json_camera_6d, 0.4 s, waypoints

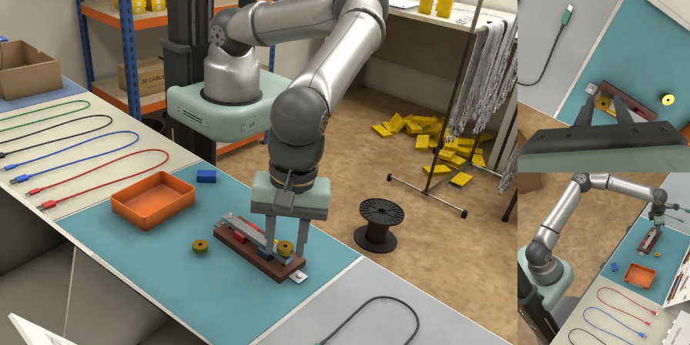R 41 115 740, -5 85 52, -99 -10 7, 36. Base. Camera 1337, 5 -85 -52
{"arm": {"position": [0.041, 0.115, 0.740], "rotation": [-0.111, 0.517, -0.849, -0.992, -0.103, 0.067], "gripper": 0.036}, "base": [0.000, 0.000, 0.000]}

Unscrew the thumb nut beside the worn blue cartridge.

{"arm": {"position": [0.041, 0.116, 0.740], "rotation": [0.158, 0.527, -0.835, -0.986, 0.037, -0.163], "gripper": 0.022}, "base": [0.000, 0.000, 0.000]}
